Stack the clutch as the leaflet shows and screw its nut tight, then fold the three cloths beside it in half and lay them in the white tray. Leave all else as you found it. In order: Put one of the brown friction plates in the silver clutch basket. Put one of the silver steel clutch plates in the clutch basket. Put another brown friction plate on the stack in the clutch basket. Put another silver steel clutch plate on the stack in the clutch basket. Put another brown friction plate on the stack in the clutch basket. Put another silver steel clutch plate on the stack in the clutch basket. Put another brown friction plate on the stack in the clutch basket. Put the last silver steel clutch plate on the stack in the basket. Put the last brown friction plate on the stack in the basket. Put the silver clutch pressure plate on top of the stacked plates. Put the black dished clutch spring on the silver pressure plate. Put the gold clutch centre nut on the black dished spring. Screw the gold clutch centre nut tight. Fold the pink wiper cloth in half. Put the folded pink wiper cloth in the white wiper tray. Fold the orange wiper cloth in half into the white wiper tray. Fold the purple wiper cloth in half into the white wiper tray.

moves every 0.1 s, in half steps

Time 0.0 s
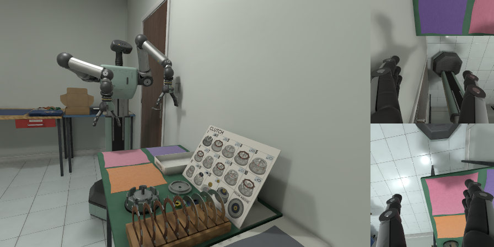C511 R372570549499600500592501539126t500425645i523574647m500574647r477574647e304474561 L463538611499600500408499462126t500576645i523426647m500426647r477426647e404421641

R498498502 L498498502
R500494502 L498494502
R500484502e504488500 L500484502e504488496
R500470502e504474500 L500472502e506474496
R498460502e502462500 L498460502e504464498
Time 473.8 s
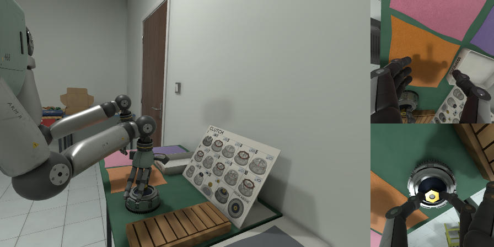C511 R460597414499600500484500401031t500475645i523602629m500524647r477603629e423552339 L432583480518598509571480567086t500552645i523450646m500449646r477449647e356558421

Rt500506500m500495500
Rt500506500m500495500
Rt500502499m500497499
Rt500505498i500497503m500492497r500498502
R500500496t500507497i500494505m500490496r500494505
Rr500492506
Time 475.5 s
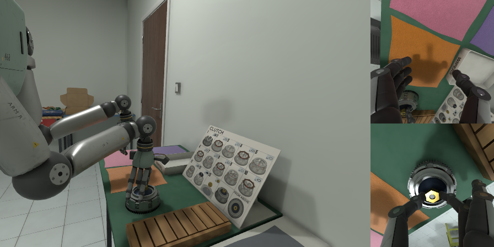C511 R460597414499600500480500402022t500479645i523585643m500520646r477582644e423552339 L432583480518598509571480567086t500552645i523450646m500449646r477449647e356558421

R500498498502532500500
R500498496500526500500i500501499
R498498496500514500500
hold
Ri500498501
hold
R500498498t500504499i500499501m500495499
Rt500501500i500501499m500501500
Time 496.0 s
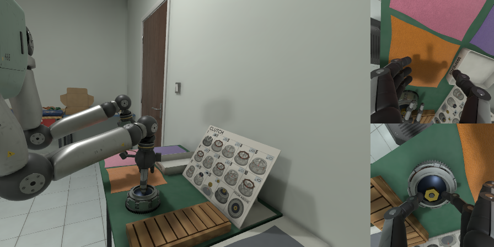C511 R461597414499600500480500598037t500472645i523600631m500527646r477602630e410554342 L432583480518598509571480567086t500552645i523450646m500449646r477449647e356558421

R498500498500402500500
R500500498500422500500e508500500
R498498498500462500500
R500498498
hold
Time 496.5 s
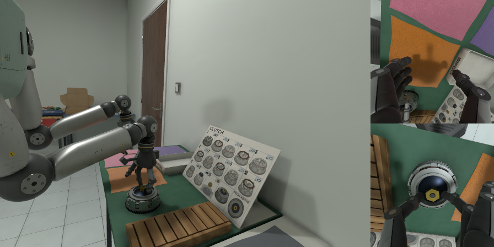C511 R461597414499600499432500573037t500472645i523600631m500527646r477602630e412555341 L432583480518598509571480567086t500552645i523450646m500449646r477449647e356558421

hold
hold
R498498498500496500500t500504500i500502498m500497500
R498498498500490500500t500505500m500496500
Rt500505500
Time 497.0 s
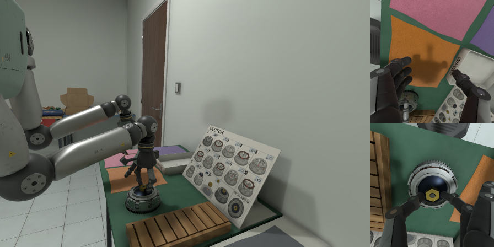C511 R461597414499600499429500571031t500475645i523600632m500524646r477602630e411555341 L432583480518598509571480567086t500552645i523450646m500449646r477449647e356558421

Rt500505500m500496500
Rt500505500m500496500
Rt500505500m500496500
Rt500502500m500496500
Rt500502499m500497499
Rt500506498i500500499m500491497r500498502
Rt500510496i500497503m500486495r500494505
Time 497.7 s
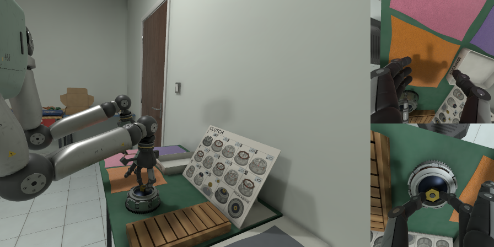C511 R461597414499600499429500571023t500479645i523598633m500520646r477602630e411555341 L432583480518598509571480567086t500552645i523450646m500449646r477449647e356558421

R498498498500506500500i500494505r500492507
R498498498500538500500t500510497i500494504m500486496r500493506
R498498498500574498500i500494504r500494505
R498498498500590498500i500496503r500494504
R500498500500592498500i500494504
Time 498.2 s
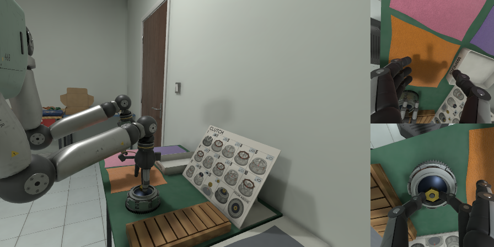C511 R461597414500600499476501597022t500479645i523591639m500519646r477591639e413555340 L432583480518598509571480567086t500552645i523450646m500449646r477449647e356558421

R498498500500592500500r500497502
R498498500500592500500i500497502r500495503
R500498500498590498500i500499501m500488495r500495503
R500498500498590498500
R498498502500592498500t500511496i500500499m500488496r500497502
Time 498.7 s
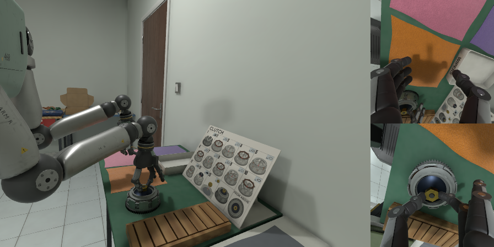C511 R461598414499600499560502580022t500479645i523587641m500518646r477585642e418554339 L432583480518598509571480567086t500552645i523450646m500449646r477449647e356558421

R498498502500592498500i500502499r500497501
R500496502500590498500
R500496502500590498500
R500496502500592498500m500489496r500497501
R500496504500592498500r500495502e527486513
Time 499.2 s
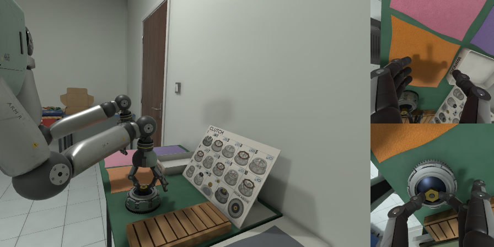C511 R461598414499600499600501506022t500479645i523587641m500519646r477581643e423552339 L432583480518598509571480567086t500552645i523450646m500449646r477449647e356558421

R502496504500590498500
R502496504500592498500
R502496504500592498500
R504496502500592498500e508494508
R504496502500590498500e500498506
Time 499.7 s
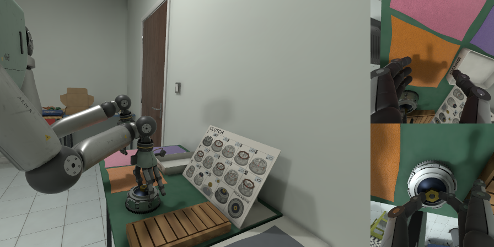C511 R460598414499600499569500427022t500479645i523588641m500519646r477578645e428549341 L432583480518598509571480567086t500552645i523450646m500449646r477449647e356558421

R504496502500590498500e500498506
R504496502500590498500e500498506
R504496500500592498500e500498504
R504496500500592498500m500486495e500498504
R504496500500586498500e502500504
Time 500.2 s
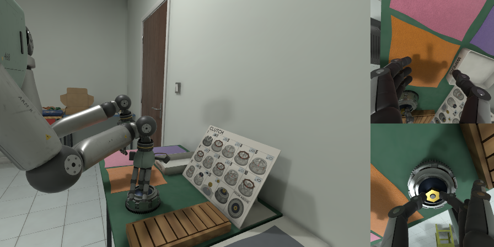C511 R460598414499600499490499401022t500481645i523588641m500520646r477578645e428549342 L432583480518598509571480567086t500552645i523450646m500449646r477449647e356558421

R504496500500554498500
hold
R504496498500502500500
hold
R498498498
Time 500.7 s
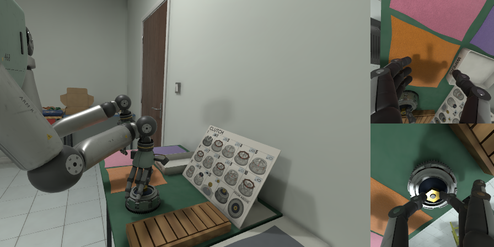C511 R460598415499600499474498404022t500481645i523588641m500521646r477578645e428549342 L432583480518598509571480567086t500552645i523450646m500449646r477449647e356558421

hold
R500498498
hold
Rt500507498i500501499m500487496
Rt500503499m500495499
Rt500499500i500501500m500501500
Ri500502499
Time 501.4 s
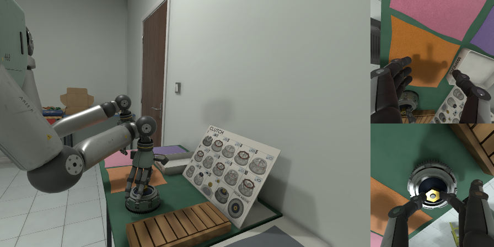C511 R460598415499600499474499403024t500480645i523585642m500521647r477578645e428549342 L432583480518598509571480567086t500552645i523450646m500449646r477449647e356558421

Rt500499500
Rt500499500m500501500
Rt500498500m500502500
Rt500493500i500503498m500505500r500506497
Ri500507495r500513493
Ri500509493m500503500r500514492
Ri500506495r500513492
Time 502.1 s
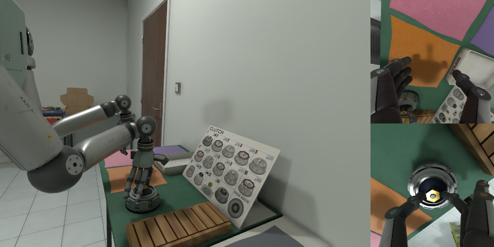C511 R460598415499600499474499403036t500473645i523592638m500527647r477588640e428549342 L432583480518598509571480567086t500552645i523450646m500449646r477449647e356558421

Rr500511492
R498498498500498500500i500509492m500499500r500509494
R500498498500466500500i500511491r500507495
R504496498500426500500i500511491r500505496
R502496498500404500500i500507494
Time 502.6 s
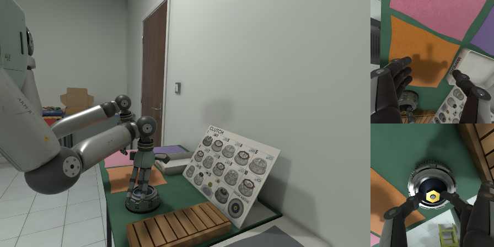C511 R461598414499600498502498400036t500472645i523600632m500526647r477601631e427550341 L432583480518598509571480567086t500552645i523450646m500449646r477449647e356558421

R500496498502400500500
R500498496502402500500r500501499
R498498496500402500500
R498500498500400500500
R498500500502400500500
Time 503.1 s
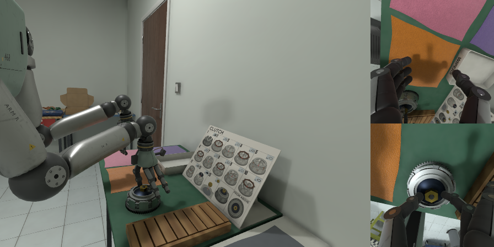C511 R461598414501600498582498443036t500472645i523603629m500526647r477602629e421553339 L432583480518598509571480567086t500552645i523450646m500449646r477449647e356558421

R498498498502400500500
R500498496502400500500
R500498496500402500500
R498500498500402500500
R498498500502402500500
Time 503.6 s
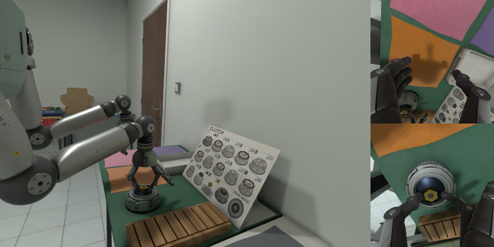C511 R461597414501600500594499535036t500472645i523603629m500526647r477602629e414555339 L432583480518598509571480567086t500552645i523450646m500449646r477449647e356558421

R498498498502402500500
R500498498500402500500
R500500498500402500500
R500500496500400500500
R498500496500400500500e496500504
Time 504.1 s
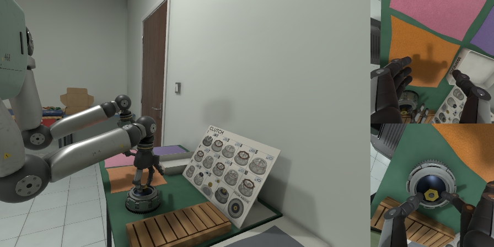C511 R461598414501600501527499596036t500472645i523603629m500526647r477602629e409555341 L432583480518598509571480567086t500552645i523450646m500449646r477449647e356558421

R498498498500400500500e504500500
R500498498502402500500e504498502
R500498498502402500500
R500498498500404500500e504498504
R500500498500436500500
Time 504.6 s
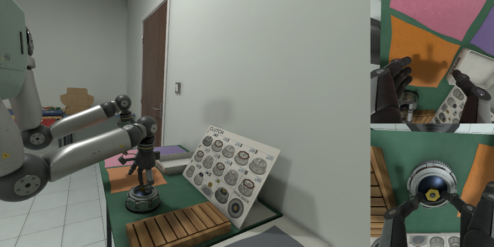C511 R461597414499600501438498578036t500472645i523603629m500526647r477602629e409555341 L432583480518598509571480567086t500552645i523450646m500449646r477449647e356558421

R500500498500474500500
hold
hold
R498498498500496500500t500501500m500499500
R498498498500490500500t500504500m500495500
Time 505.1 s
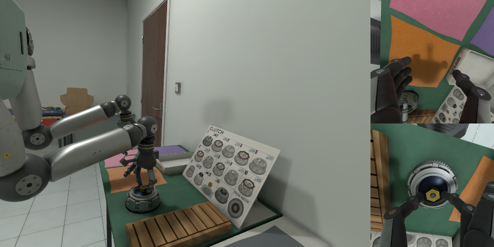C511 R461598414499600501428498569036t500472645i523603629m500526647r477602629e409555341 L432583480518598509571480567086t500552645i523450646m500449646r477449647e356558421

Rt500505500
R498498498t500505500m500495500
Rt500505500m500495500
Rt500505500m500495500
Rt500505500m500499500
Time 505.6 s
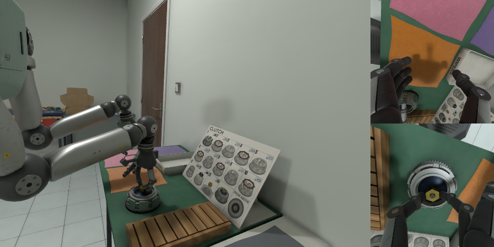C511 R461598414499600501426499567025t500478645i523603629m500521647r477602629e409555341 L432583480518598509571480567086t500552645i523450646m500449646r477449647e356558421

Rt500501500m500498499
Rt500504498i500499501m500492497r500499501
Rt500507497i500496504m500486495r500495504
R498498498500506500500t500509497i500492507m500483494r500494505
R500498498500538500500r500494505
R500498498500572500500i500493505r500494505
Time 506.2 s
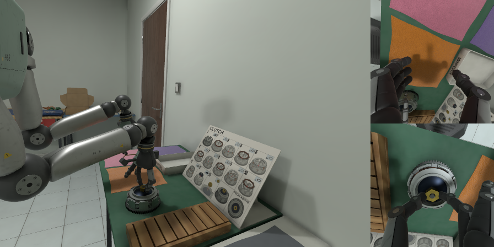C511 R461598414499600501435498576022t500480645i523597634m500519646r477597633e410555341 L432583480518598509571480567086t500552645i523450646m500449646r477449647e356558421

R500498498498588500500t500509497i500493505r500494505
R500498498498590500500m500485495r500493505
R500498498498590500500i500493504r500493504
R500498498500592500500i500494504r500494504
R500496500500590500500i500494503r500493504e524494499
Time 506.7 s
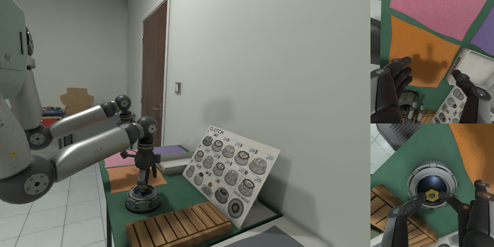C511 R461598414499600501515499599022t500479645i523587641m500519646r477588640e414555339 L432583480518598509571480567086t500552645i523450646m500449646r477449647e356558421

R500496500498590500500i500495503r500493504
R500498500498592502500m500486495r500496502
R500496500500592502500i500496502r500497501
R500496500500592500500i500498501r500497501
R500496500498590500500
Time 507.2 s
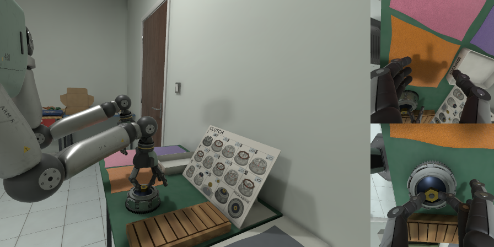C511 R461598414499600501585501552022t500478645i523581644m500518646r477581644e419553339 L432583480518598509571480567086t500552645i523450646m500449646r477449647e356558421

R500496500498590500500i500499500m500487496r500497501
R500496500498590500500
R500496500498590500500
R500496502500592500500i500497501
R502496502500592500500
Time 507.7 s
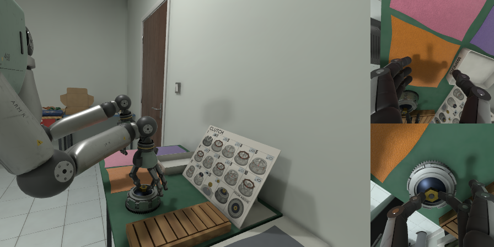C511 R461598414499600500595501468022t500478645i523580644m500518647r477578645e425551340 L432583480518598509571480567086t500552645i523450646m500449646r477449647e356558421

R502496500500590502500
R502496502498590502500e508496508
R502496502498592500500e500500504
R502496500500590500500e498500502
R502496500500590500500e498498504
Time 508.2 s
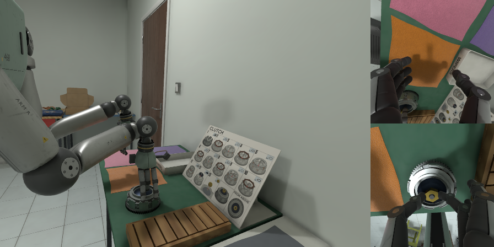C511 R461598414498600501537502407022t500478645i523578645m500518647r477578645e427550341 L432583480518598509571480567086t500552645i523450646m500449646r477449647e357559421

R502496500498592500500e498498504
R502496500498584500500
R502496500500554500500
hold
hold
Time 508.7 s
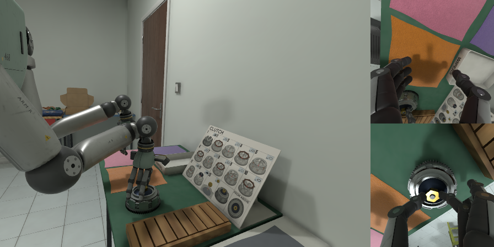C511 R461598414498600501479501402022t500479645i523578645m500519647r477578645e428549341 L432583480518598509571480567086t500552645i523450646m500449646r477449647e356558421

R500498498t500512496i500501500m500482493r500501500
Rt500518493i500502499m500472487r500502499
Rt500520491m500469484r500501500
Rt500522491i500500499m500468484
Ri500499500r500499501
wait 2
R500496498500508500500e492504500
R500496498500516500500
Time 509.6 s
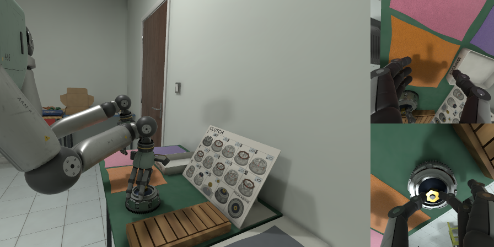C511 R461598414498600501477500403021t500480645i523578644m500519647r477578645e427550341 L432583480518598509571480567086t500552645i523450646m500449646r477449647e356558421

R500498498502518500500
R500498498500518500500
R500496498500518500500
R500496498500518500500
R500496498500518500500e496502500
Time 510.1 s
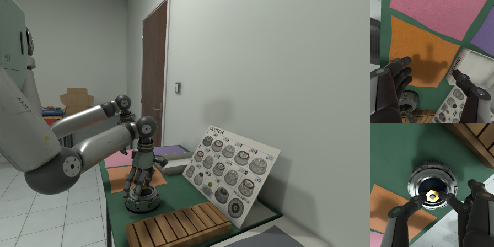C511 R461598414498600501461500408021t500480645i523578644m500519647r477578645e428550341 L432583480518598509571480567086t500552645i523450646m500449646r477449647e356558421

R500496498500520500500
R500496498500520500500
R500498498500518500500e496502502
R500498498500518500500
R500496498500520500500
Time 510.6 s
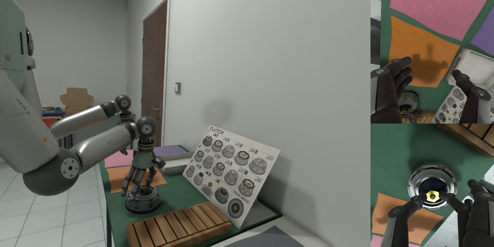C511 R461598414498600501446500416021t500481645i523578644m500519647r477578645e427550341 L432583480518598509571480567086t500552645i523450646m500449646r477449647e357559421

R500496498500518500500
R500496498502518500500
R500496498502520500500
R500496498500520500500
R500496498500518500500e496500502
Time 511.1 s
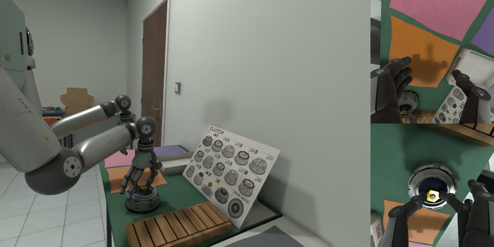C511 R461598414498600501432500427021t500481645i523578644m500519647r477578645e428550341 L432583480518598509571480567086t500552645i523450646m500449646r477449647e357559421

R500498498500518500500
R498496498500512500500
hold
hold
hold
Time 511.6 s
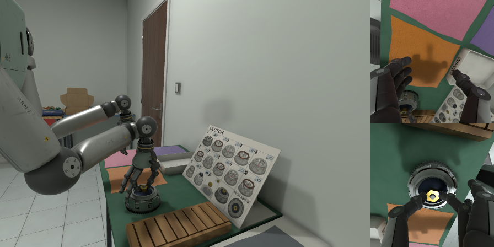C511 R461598414498600501426500432022t500480645i523578644m500520647r477578645e427550341 L432583480518598509571480567086t500552645i523450646m500449646r477449647e356558421

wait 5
Rt500511496m500483494
Rt500501500m500499500
Rt500499500m500501500
R498496498
Rt500499499m500500499
Ri500502499m500500499r500502499
Rt500495499i500505498m500504499r500504498
R500498498t500492500i500514493m500507499r500513492
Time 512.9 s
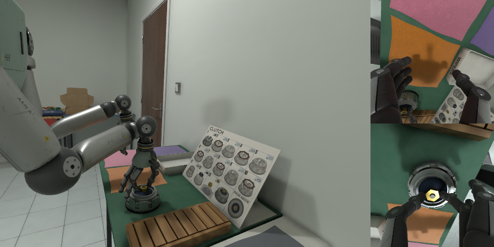C511 R461597414498600501426500433029t500476644i523581643m500523647r477581644e428550341 L432583480518598509571480567086t500552645i523450646m500449646r477449647e356558421

Rt500493500i500515492m500505500r500514492
Rt500497500i500513491r500513492
R498498498500478500500i500512491r500512491
R498498498500440500500i500509493m500499500r500510492
R498500498500414500500m500499500
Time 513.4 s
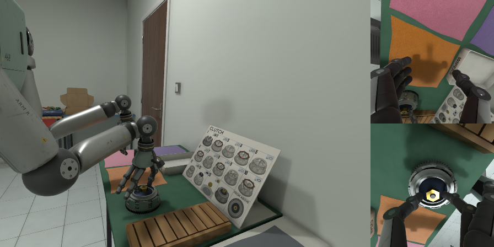C511 R461597414498600501449499414038t500472644i523600631m500527647r477600632e426550341 L432583480518598509571480567086t500552645i523450646m500449646r477449647e356558421

R498500498500404500500i500503497
R498498498502404500500
R498500498502404500500i500501499r500501499
R498500498500404500500
R498498498500404500500
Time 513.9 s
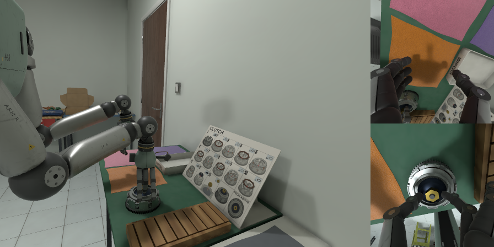C511 R461598414498600499538499408037t500472644i523602629m500527647r477602629e421553340 L432583480518598509571480567086t500552645i523450646m500449646r477449647e356558421

R500498498502406500500
R498500498502406500500
R498500498500406500500
R498498498500406500500
R498498498502406500500
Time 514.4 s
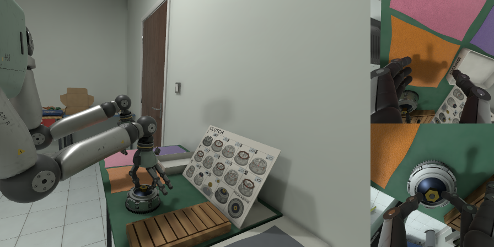C511 R460598414499600498596500473037t500472644i523602629m500527647r477603629e416554339 L432583480518598509571480567086t500552645i523450646m500449646r477449647e356558421

R500500498502404500500
R500500498500404500500
R498498498500404500500
R498498498502406500500
R498500498502406500500
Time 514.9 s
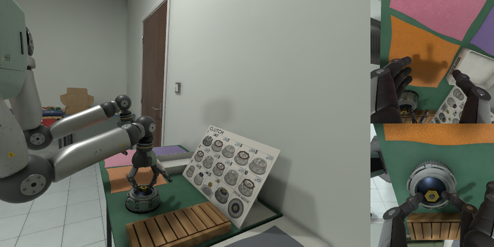C511 R461598414502600499580500560037t500472644i523602629m500527647r477603629e412555340 L432583480518598509571480567086t500552645i523450646m500449646r477449647e356558421

R498500498500426500500
R500498498500466500500
R500498498500492500500
hold
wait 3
R500500498
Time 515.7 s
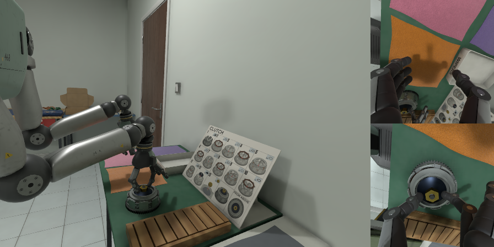C511 R461598414502600499563500578037t500472644i523602629m500527647r477603629e410555341 L432583480518598509571480567086t500552645i523450646m500449646r477449647e356558421

hold
hold
hold
R498498498500498500500t500502501m500496500
R498500498500496500500t500504501m500495500
Rt500504500m500495500
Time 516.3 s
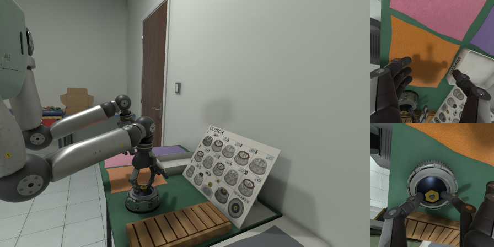C511 R461598414502600499562500579033t500473645i523602629m500524647r477603629e410555341 L432583480518598509571480567086t500552645i523450646m500449646r477449647e356558421

Rt500505500m500495500
Rt500506500m500495500
Rm500495500
Rt500505500m500494500
Rt500505498i500499501m500491497r500499501
Rt500514494i500496504m500478490r500495504
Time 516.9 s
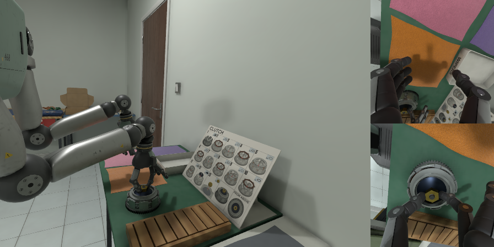C511 R461598414502600499561500579024t500478646i523602629m500520647r477602629e410555341 L432583480518598509571480567086t500552645i523450646m500449646r477449647e356558421

Rt500522490i500494505m500467482r500494505
Rt500524489i500494505m500465481r500494505
Rt500524489i500494505r500494505
Ri500494505r500494505
Ri500493505r500493505
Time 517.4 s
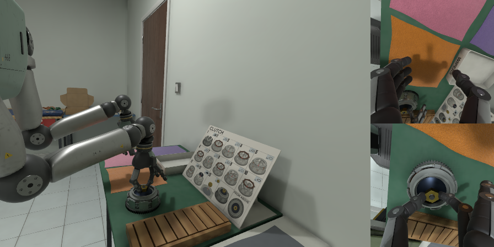C511 R461598414502600499561500579021t500479645i523595636m500518646r477594636e410555341 L432583480518598509571480567086t500552645i523450646m500449646r477449647e356558421

R500498498500502500500r500493504
R500498498500512502500r500494504
R498498498500522502500i500496503r500494504
R498498498500526500500i500495503r500493504
R500498498498528500500i500496502r500496502
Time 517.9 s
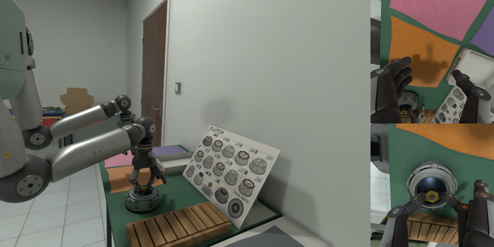C511 R461598414502600499571499570021t500480645i523588641m500518646r477585642e410555340 L432583480518598509571480567086t500552645i523450646m500449646r477449647e356558421

R498498498498528500500i500499500
R498498498500526500500i500499501r500499500
R498498498500522500500i500496502r500498501
R498498498500514500500i500497502r500497501
R498498498500510500500i500501499r500497501
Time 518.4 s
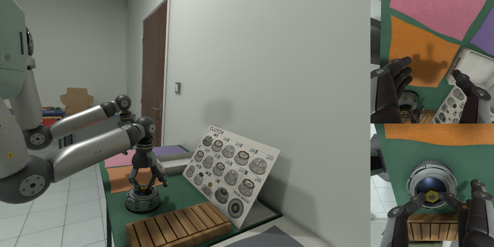C511 R461598414501600499584499554021t500480645i523582644m500518646r477581644e411555340 L432583480518598509571480567086t500552645i523450646m500449646r477449647e356558421

R498498498498510500500i500500499
R498498498498510500500
R498498498500512500500i500498501r500499501
R498498498500512502500i500495502
R498498498500510502500
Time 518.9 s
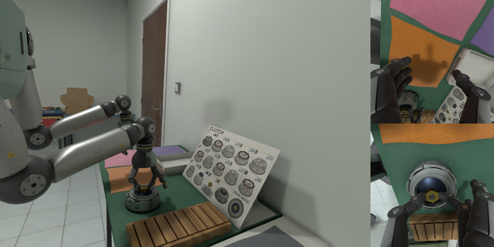C511 R461598414501600498589500546021t500480645i523582644m500518646r477579645e412555340 L432583480518598509571480567086t500552645i523450646m500449646r477449647e356558421

R498498498500510500500
R498498498500510500500
R498498498500510500500
R498498498498510500500
R498498498498510500500
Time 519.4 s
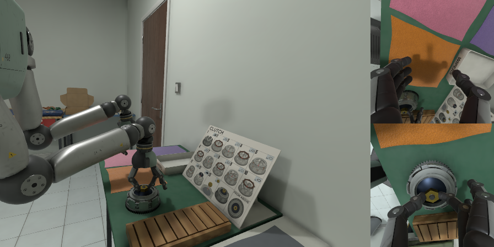C511 R461598414501600498592499539021t500480644i523578645m500518646r477578645e412555339 L432583480518598509571480567086t500552645i523450646m500449646r477449647e356558421

R498498498500512502500
R498498498500512502500
R498498498500510500500
R498498498500510500500
R498498498500510500500
